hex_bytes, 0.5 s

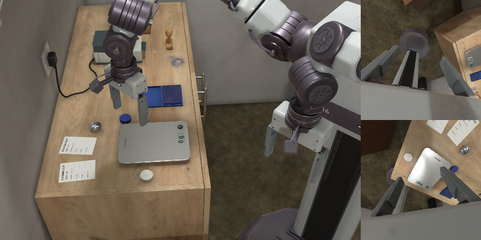R -145 760 826, 0 100 0, -75 0 66, 91. L 232 705 599, 0 100 0, -75 0 66, 104. Camera 971, -1 69 72, 100 1 0

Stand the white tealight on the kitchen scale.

8A0617C857FA81668979B803804807800800800000
